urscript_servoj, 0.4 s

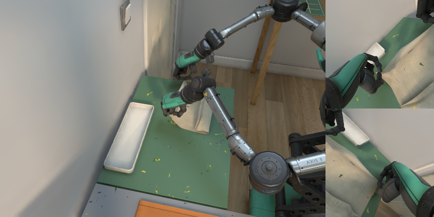R joints 118 47 -113 94 -109 48 -131, 648 -178 53, 0 1 -100, 99 16 0, 0, tips 18 39 106, 20 52 107, 6 45 63, -10 43 56, -22 42 51. L joints 84 25 -68 86 45 -75 46, 649 38 50, -1 0 -100, -98 18 1, 0, tips 16 -41 105, 23 -52 107, 6 -45 62, -10 -42 56, -22 -42 51. Torso joints 151. Base. Camera 521 812 834, 15 -71 -69, -97 -23 2
servoj([2.0664, 0.8168, -1.9751, 1.6469, -1.8991, 0.8394, -2.2931]) # right
rq_move(255) # right
set_thumb([0.018, 0.039, 0.106]) # right
set_index([0.020, 0.052, 0.107]) # right
set_middle([0.006, 0.045, 0.063]) # right
set_ring([-0.010, 0.043, 0.056]) # right
set_little([-0.022, 0.042, 0.051]) # right
servoj([1.4690, 0.4442, -1.1875, 1.5079, 0.7821, -1.3130, 0.8055]) # left
rq_move(255) # left
set_thumb([0.016, -0.041, 0.105]) # left
set_index([0.023, -0.052, 0.107]) # left
set_middle([0.006, -0.045, 0.062]) # left
set_ring([-0.010, -0.042, 0.056]) # left
set_little([-0.022, -0.042, 0.051]) # left
set_torso([0.151])
set_base([0.000, 0.000, 0.0000])

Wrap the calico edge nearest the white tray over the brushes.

servoj([2.2002, 0.9793, -1.9825, 1.9422, -1.9215, 0.9663, -2.1990]) # right
rq_move(253) # right
set_thumb([0.019, 0.050, 0.100]) # right
set_index([0.022, 0.041, 0.101]) # right
set_ring([-0.011, 0.043, 0.056]) # right
set_little([-0.021, 0.041, 0.051]) # right
servoj([1.4877, 0.5474, -1.1588, 1.8053, 0.8210, -1.4837, 0.9333]) # left
rq_move(254) # left
set_thumb([0.019, -0.050, 0.100]) # left
set_index([0.021, -0.044, 0.102]) # left
set_ring([-0.011, -0.043, 0.055]) # left
set_base([0.000, 0.000, 0.0001])
